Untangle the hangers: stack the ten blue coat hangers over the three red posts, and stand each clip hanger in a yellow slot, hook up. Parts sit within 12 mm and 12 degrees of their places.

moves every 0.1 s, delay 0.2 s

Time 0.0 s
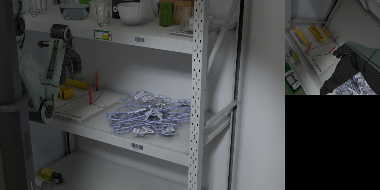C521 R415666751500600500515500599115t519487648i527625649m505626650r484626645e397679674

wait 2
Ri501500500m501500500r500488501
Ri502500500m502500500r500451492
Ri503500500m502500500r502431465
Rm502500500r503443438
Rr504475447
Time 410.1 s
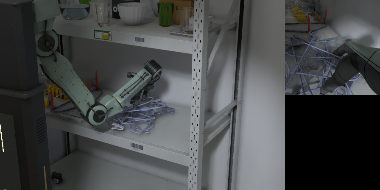C521 R492712770472596493495505600114t519489648i530622650m508623650r487548579e449693701

hold
hold
Ri499500500
Ri500498501
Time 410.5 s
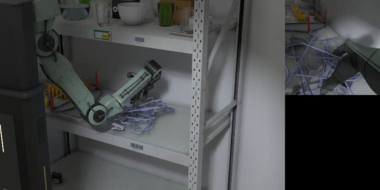C521 R492712770472596493495506600115t519489648i531626649m508624650r487548580e449693701

Ri500497501
hold
hold
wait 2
R499499500501500498500
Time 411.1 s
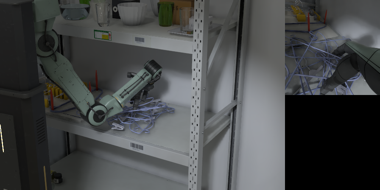C521 R492712770472596493495506600114t519490648i531623650m508624650r487548580e449693701

R497498500501500496500
R493495499501500494500
R490493499501500491500
R489492499502500489500
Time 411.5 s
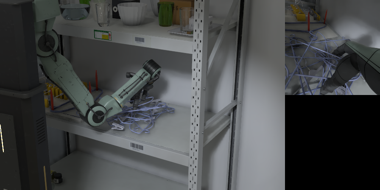C521 R491711770476597494495505600114t519490648i531623650m508624650r487548580e447694700

R489493499502500488500
R490493500502501488500
R489492500502500489500
R489493499502500489500
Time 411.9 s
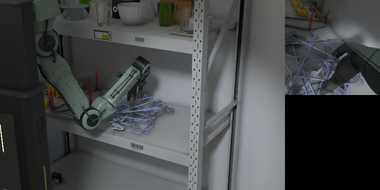C521 R487708770493600497497502600115t519489648i531623650m508624650r487548580e439698697

R490493499502500489500
R493495499501500492500
R496498500500500496500
hold
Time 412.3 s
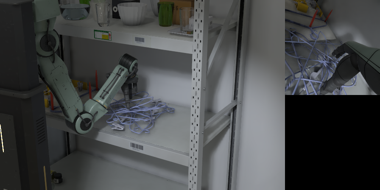C521 R484705770510599501497500600115t519490648i531623650m508624650r487548580e432701695

hold
R500499500500500500500
hold
R500500500
